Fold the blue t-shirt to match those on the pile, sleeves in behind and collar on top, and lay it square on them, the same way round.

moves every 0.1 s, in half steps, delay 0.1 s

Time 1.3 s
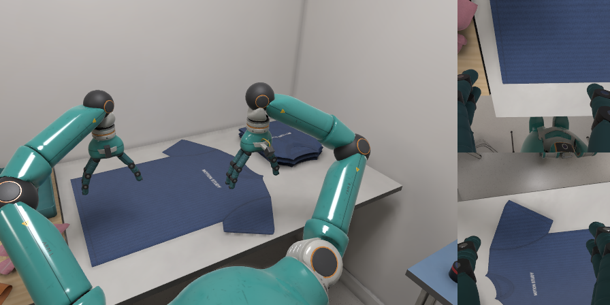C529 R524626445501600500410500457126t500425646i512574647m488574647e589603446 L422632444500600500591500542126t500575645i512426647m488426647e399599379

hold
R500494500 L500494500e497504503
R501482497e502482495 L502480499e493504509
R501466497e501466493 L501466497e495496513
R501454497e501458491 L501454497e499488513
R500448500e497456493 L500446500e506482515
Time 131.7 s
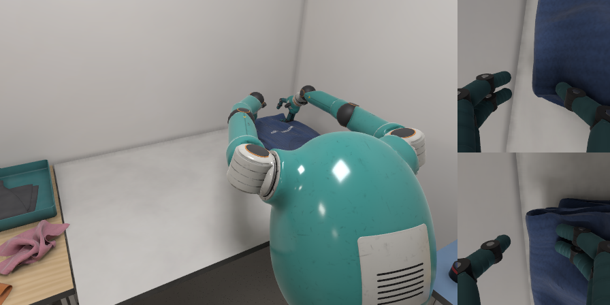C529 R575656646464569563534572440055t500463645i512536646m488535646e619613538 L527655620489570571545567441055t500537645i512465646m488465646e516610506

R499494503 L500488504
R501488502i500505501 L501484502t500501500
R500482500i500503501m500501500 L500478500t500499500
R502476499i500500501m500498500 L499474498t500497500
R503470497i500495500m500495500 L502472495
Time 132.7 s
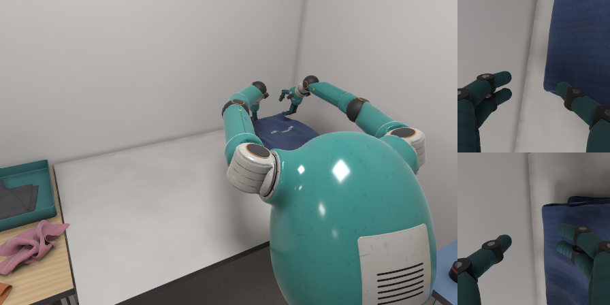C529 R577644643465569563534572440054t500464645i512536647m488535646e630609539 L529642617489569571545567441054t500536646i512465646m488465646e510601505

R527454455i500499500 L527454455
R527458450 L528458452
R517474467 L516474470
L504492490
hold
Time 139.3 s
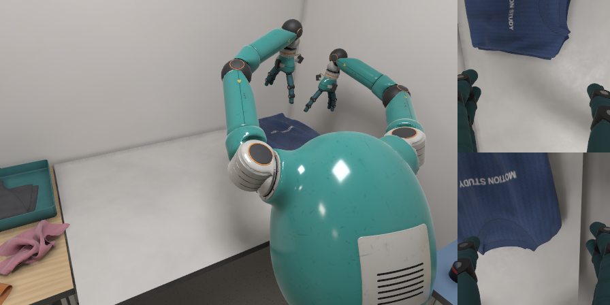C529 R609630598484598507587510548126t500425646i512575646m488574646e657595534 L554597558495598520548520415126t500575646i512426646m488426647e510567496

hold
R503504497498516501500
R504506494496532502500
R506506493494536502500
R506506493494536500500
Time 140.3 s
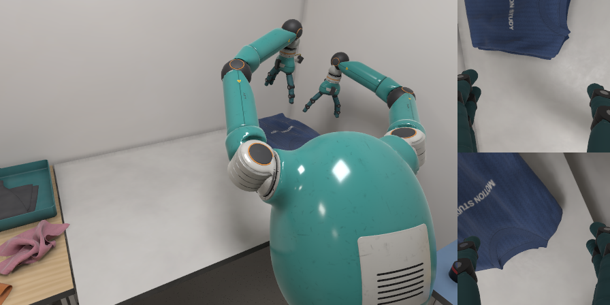C529 R611633595486599508599514501126t500425646i512575646m488574646e662596533 L554597558495598520548520415126t500575646i512426646m488426647e510567496

R506506493496536500500
R506506493496536500500
R506508493494534502500
R506508493494534502500
R507508495496536502500
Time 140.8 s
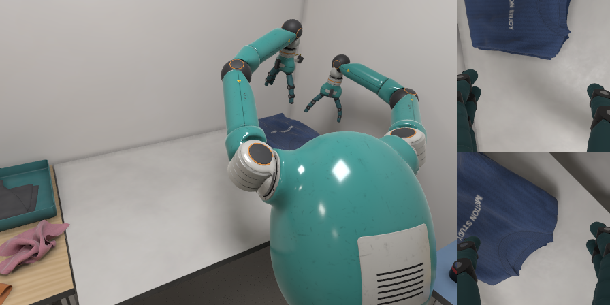C529 R613636593488599508592514464126t500425646i512575646m488574646e664597532 L554597558495598520548520415126t500575646i512426646m488426647e510567496

R507508495496536502500
R506508493494534502500
R506506493494534500500
R507506495494536500500
R507508495496536502500
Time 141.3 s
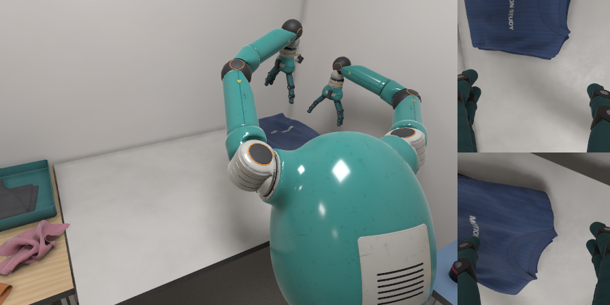C529 R615637592490599507577513437126t500425646i512575646m488574646e666597531 L554597558495598520548520415126t500575646i512426646m488426647e510567496

R506508493496534502500
R506508493496534502500
R506508493496536502500
R506508493496536502500
R507508495496534502500
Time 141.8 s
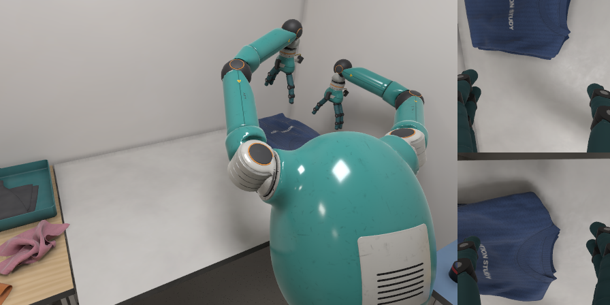C529 R617640590491599507551511415126t500425646i512575646m488574646e668598530 L554597558495598520548520415126t500575646i512426646m488426647e510567496

R507508495496534502500
R506508493496536502500
R506508493498536501500
R507508495498536501500
R507508495496534502500e509494494
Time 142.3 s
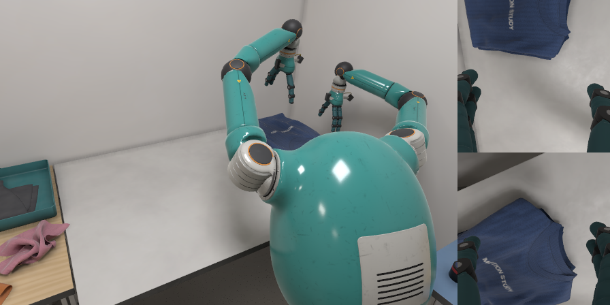C529 R619642588492599508519509402126t500425646i512575646m488574646e671599529 L554597558495598520548520415126t500575646i512426646m488426647e510567496

R506510493496534502500
R506508493498536501500 L500500500
R507508495498536501500
R507510495498534501500
R506510493496534502500
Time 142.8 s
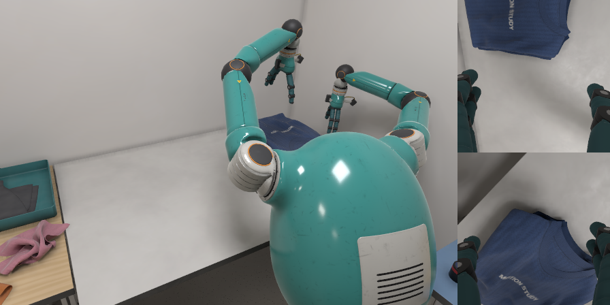C529 R620645587494599508482507402126t500425646i512575646m488574646e673598527 L554597558495598520548520415126t500575646i512426646m488426647e510567496

R506508493496536502500
R508508493498536501500
R509508494498536501500
R507510495496536502500
R504510494496534502500
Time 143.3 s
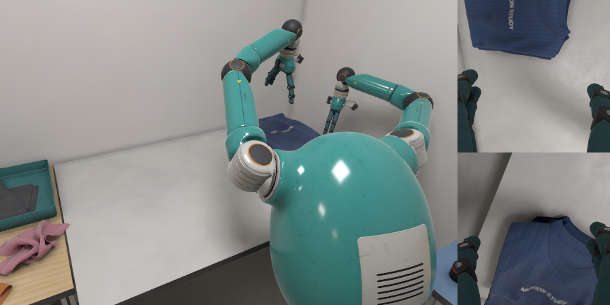C529 R622647585495600507449504414126t500425646i512575646m488574646e675599526 L554597558495598520548520415126t500575646i512426646m488426647e510567496

R506510493498534501500
R507508495498536501500
R507508495496534502500
R503506497498520501500
hold
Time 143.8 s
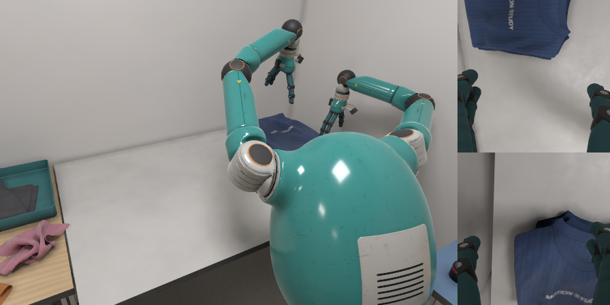C529 R624649583496600506427502432126t500425646i512575646m488574646e676599526 L554597558495598520548520415126t500575646i512426646m488426647e510567496

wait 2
Rt500499498i500513494m500513495
Rt500502500i500522488m500521489
Rt500503501i500522487m500521488
Rt500506502i500514490m500515490
hold
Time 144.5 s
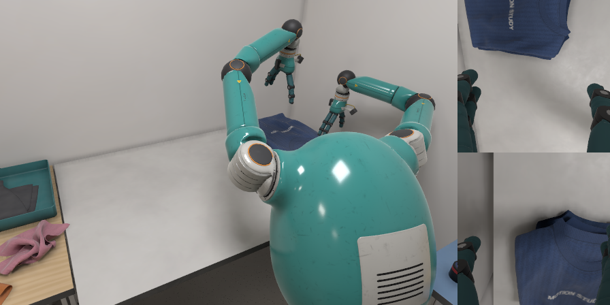C529 R624649583496600506427502432126t500427646i512595635m488594636e676599526 L554597558495598520548520415126t500575646i512426646m488426647e510567496

Rt500503500
hold
hold
hold
R492502512498504505500t500501500
R485504526497506508500
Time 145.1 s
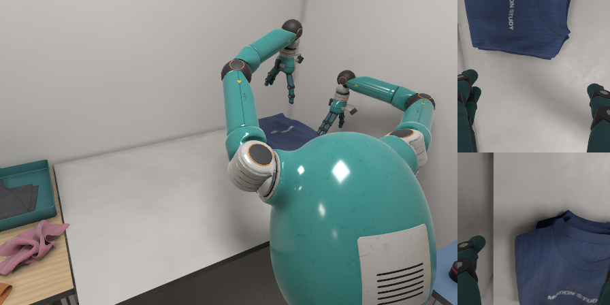C529 R624649583496600506427502432126t500431646i512599632m488600632e676599526 L554597558495598520548520415126t500575646i512426646m488426647e510567496

R482506531496508510500
R483508528496508510500t500501500
R485512526497508510500
R484512524498508512500t500501500
R486512523498508512500t500501500
